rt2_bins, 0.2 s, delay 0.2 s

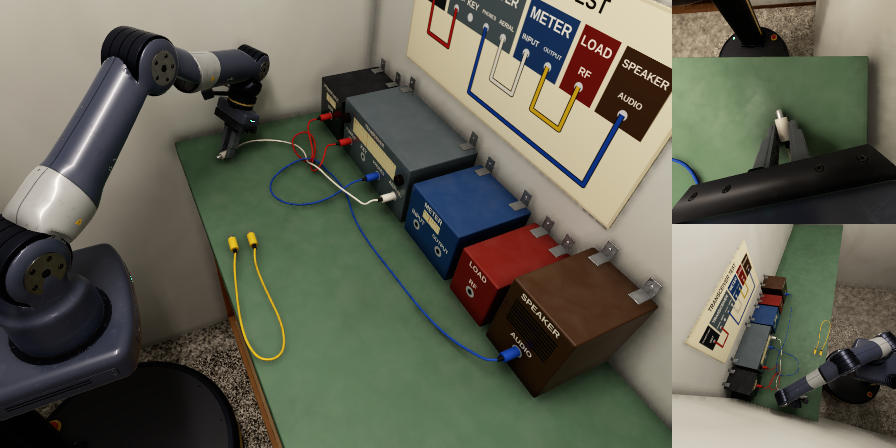R 454 374 15, -41 -15 -90, -34 94 0, 16. Base. Camera 293 -584 730, 31 62 -72, 91 -41 4

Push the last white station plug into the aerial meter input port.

0 128 128 133 128 128 128 255 128 128 128
